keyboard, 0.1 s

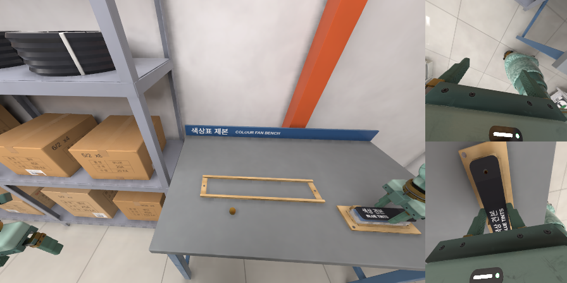R 619 515 232, 0 100 -1, -5 -1 -100, 45. L -463 448 98, 0 100 0, 98 0 20, 110. Base. Head -11 39. Camera 575, 0 63 78, 100 0 0

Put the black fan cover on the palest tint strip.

R> f1 x8
